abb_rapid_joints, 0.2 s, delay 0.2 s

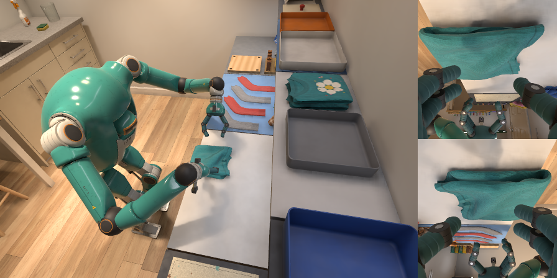R joints 56 42 -13 102 -98 87 43, 513 -100 100, 5 68 -73, -100 1 -6, 59, tips 0 -39 145, 12 38 146, -12 38 146. L joints 56 43 -14 102 -96 85 43, 512 103 102, 5 -69 -72, 100 1 6, 59, tips 0 38 146, 12 -37 147, -12 -37 147. Torso joints 400. Base. Camera 711 -667 877, -20 67 -71, 97 21 -7
T_ROB_R: MoveAbsJ [55.8,41.6,-13.4,101.8,-97.9,86.9,42.8], vmax, fine, tool0;
T_ROB_R: g_MoveTo 59.2;
T_ROB_R: Set_thumb [0.0,-38.6,145.4];
T_ROB_R: Set_index [11.5,37.6,146.4];
T_ROB_R: Set_middle [-11.5,37.6,146.4];
T_ROB_L: MoveAbsJ [55.6,43.1,-14.1,102.2,-96.4,85.3,42.9], vmax, fine, tool0;
T_ROB_L: g_MoveTo 58.6;
T_ROB_L: Set_thumb [0.0,38.4,145.6];
T_ROB_L: Set_index [11.5,-37.3,146.7];
T_ROB_L: Set_middle [-11.5,-37.2,146.6];
Set_torso [400.3];
Set_base [0.0,0.0,0.0];

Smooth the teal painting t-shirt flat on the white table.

T_ROB_R: MoveAbsJ [47.5,43.1,-11.1,116.7,-105.0,82.6,43.3], vmax, fine, tool0;
T_ROB_R: g_MoveTo 59.8;
T_ROB_R: Set_thumb [0.0,-38.9,145.4];
T_ROB_R: Set_index [11.5,38.1,146.4];
T_ROB_R: Set_middle [-11.5,38.1,146.4];
T_ROB_L: MoveAbsJ [47.3,45.0,-11.7,117.0,-103.6,80.6,43.4], vmax, fine, tool0;
T_ROB_L: g_MoveTo 58.9;
T_ROB_L: Set_thumb [0.0,38.5,145.6];
T_ROB_L: Set_index [11.5,-37.1,146.7];
T_ROB_L: Set_middle [-11.5,-37.1,146.6];
Set_base [0.3,-0.2,0.0];
